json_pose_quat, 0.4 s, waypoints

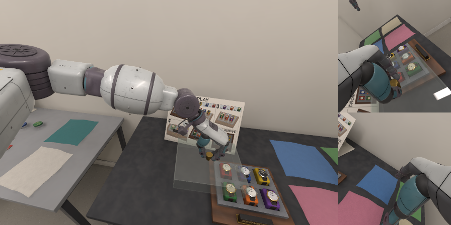R 539 -634 1179, 0 0 -100, 100 0 0, 119, tips 21 -13 152, 30 130 154, 6 130 155. L 563 -87 1032, 0 0 -100, 0 100 0, 17, tips 22 -35 153, 30 -72 155, 5 -72 154. Base. Head 10 35. Camera 190 15 1486, 81 14 -57, 17 -98 0
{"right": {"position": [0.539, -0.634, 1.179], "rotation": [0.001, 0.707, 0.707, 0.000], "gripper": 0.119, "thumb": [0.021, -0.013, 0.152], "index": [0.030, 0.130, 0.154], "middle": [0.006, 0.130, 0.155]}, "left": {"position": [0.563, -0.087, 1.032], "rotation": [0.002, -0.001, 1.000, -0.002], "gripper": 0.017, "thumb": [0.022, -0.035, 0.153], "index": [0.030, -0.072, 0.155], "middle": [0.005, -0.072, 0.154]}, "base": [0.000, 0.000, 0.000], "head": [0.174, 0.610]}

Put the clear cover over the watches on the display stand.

{"right": {"position": [0.538, -0.634, 1.178], "rotation": [0.000, 0.707, 0.707, 0.001]}, "left": {"position": [0.554, -0.245, 1.032], "rotation": [0.004, -0.001, 1.000, -0.007], "gripper": 0.002, "thumb": [0.025, -0.059, 0.145], "index": [0.029, -0.054, 0.147], "middle": [0.006, -0.065, 0.151]}}
